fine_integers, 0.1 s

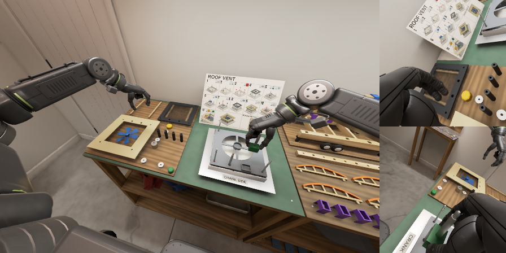R 450 -122 209, -26 1 -97, 0 100 0, 14, tips 14 21 105, 13 58 105, 5 37 53, -9 36 47, -18 35 43. L 540 355 227, 0 0 -100, -82 58 0, 47, tips 12 -10 105, 20 -69 105, 6 -69 105, -9 -34 56, -18 -33 49. Base. Camera 133 17 542, 71 19 -68, 26 -97 0
45017,-12161,20855,-53,-28767,-66,1419,1443,2116,10465,1291,5849,10536,512,3741,5300,-869,3592,4705,-1844,3504,4275,54021,35548,22704,-14456,27859,-37,4701,1242,-955,10450,2018,-6888,10516,552,-6945,10513,-859,-3363,5558,-1783,-3326,4939,0,0,0

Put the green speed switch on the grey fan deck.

45034,-12076,20865,-55,-28765,-50,4,1581,3632,10056,1527,4287,10129,514,3745,5295,-898,3533,4692,-1811,3505,4265,54034,35627,22661,-14463,27877,-80,4712,1228,-968,10452,2014,-6879,10517,551,-6948,10536,-865,-3355,5548,-1836,-3331,4891,-603,-1624,-6
